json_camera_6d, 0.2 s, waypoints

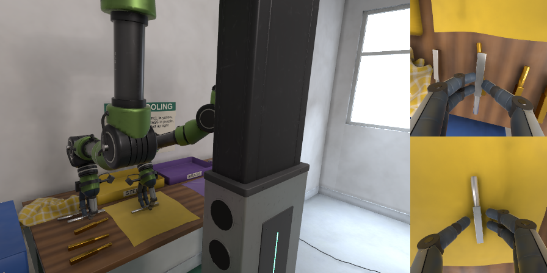R -235 277 992, -4 98 20, -67 -18 72, 26, tips 0 -23 145, 12 21 147, -12 20 147. L -398 265 837, -15 93 32, 65 34 -68, 7, tips 0 13 144, 12 -12 146, -12 -12 146. Base. Camera 1344, 4 -98 -21
{"right": {"position": [-0.235, 0.277, 0.992], "rotation": [-0.744, 0.111, -0.659, -0.667, -0.176, 0.723], "gripper": 0.026, "thumb": [0.000, -0.023, 0.145], "index": [0.012, 0.021, 0.147], "middle": [-0.012, 0.020, 0.147]}, "left": {"position": [-0.398, 0.265, 0.837], "rotation": [0.742, -0.106, 0.662, 0.652, 0.341, -0.677], "gripper": 0.007, "thumb": [0.000, 0.013, 0.144], "index": [0.012, -0.012, 0.146], "middle": [-0.012, -0.012, 0.146]}, "base": [0.000, 0.000, 0.000]}

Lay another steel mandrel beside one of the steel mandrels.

{"right": {"position": [-0.235, 0.276, 0.992], "rotation": [-0.744, 0.111, -0.659, -0.667, -0.176, 0.724], "gripper": 0.030, "thumb": [0.000, -0.024, 0.145], "index": [0.012, 0.023, 0.147], "middle": [-0.012, 0.023, 0.147]}, "left": {"position": [-0.398, 0.265, 0.837], "rotation": [0.742, -0.106, 0.662, 0.652, 0.341, -0.677], "gripper": 0.000, "thumb": [0.000, -0.007, 0.135], "index": [0.012, 0.008, 0.136], "middle": [-0.012, 0.008, 0.136]}, "base": [0.000, 0.000, 0.000]}
